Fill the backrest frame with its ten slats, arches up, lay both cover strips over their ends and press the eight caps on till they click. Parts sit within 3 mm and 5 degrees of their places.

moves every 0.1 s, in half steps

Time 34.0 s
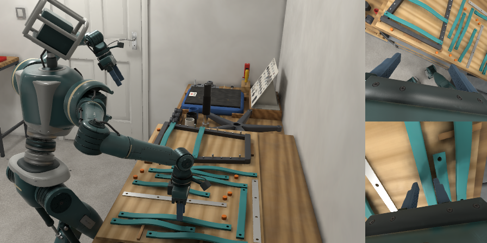C522 R504699525500600500484500401034e439615500 L436625666551586494505490401110e361592725

R500504500
R499510502
R499512502
R500512500
R500512500
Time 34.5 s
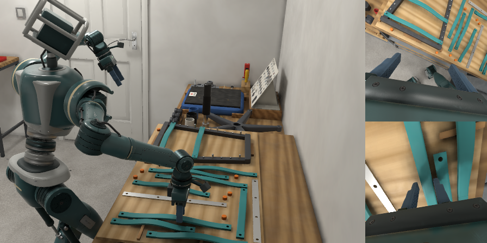C522 R504702525499600500484500401034e440616500 L436625666551586494505490401110e361592725

R500510500
hold
hold
R500500500
hold
R500500500500500500466
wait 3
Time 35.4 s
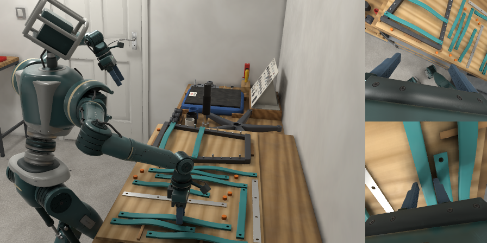C522 R504703525500600500484500401030e440616500 L436625666551586494505490401110e361592725

hold
hold
hold
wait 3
R500484500
R500464503
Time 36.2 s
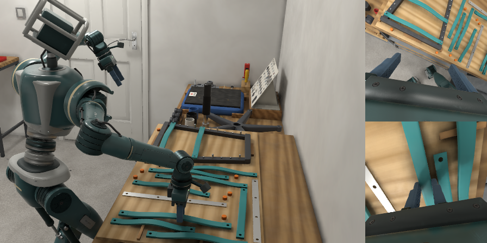C522 R504701525500600500484500401025e440616500 L436625666551586494505491401110e361592725

R499442507500498500500e484492497
R499434517500496500500e484496497
R499448543500488500500
R497470573499480502500
R497486598499474502500
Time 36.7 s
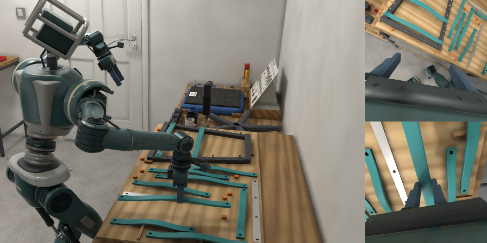C522 R503689536500600499495499400025e439614500 L436625666551586494505491401110e361592725

R497496611502472501500
R496500616502470501500e567512519
R495502617500468500500e572516526
R495500617501466498500e579516533
R493500619502466501500
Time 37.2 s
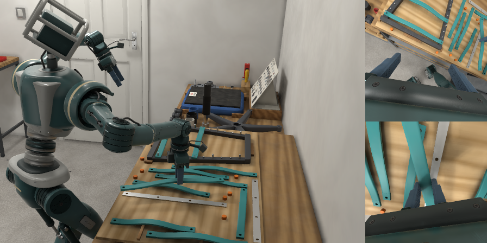C522 R502688566500600499524499403025e457616506 L436625667551586494505490401110e361593725

R497496617502466501500
R495502617500466500500
R495500617500466500500
R495500617500466500500
R496500616502466501500
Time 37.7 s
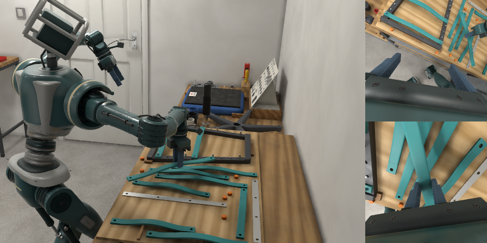C522 R501689597499600499552499415025e481620523 L436625666551586494505491401110e361592725

R496500616503466500500
R495500617501466498500e565512600
R495500617500466500500
R496498616500466500500
R493500616502466501500
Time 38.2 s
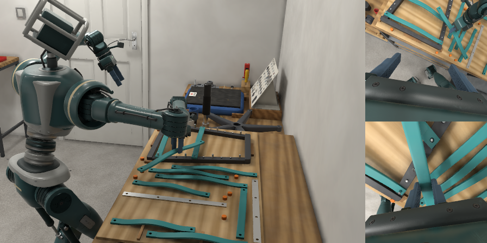C522 R499689627500600499576500435025e497624550 L436625667551586494505491401110e361592725

R495500617501466498500
R495500617501466498500
R495498617501466498500
R496498616502468501500
R496498616502468501500
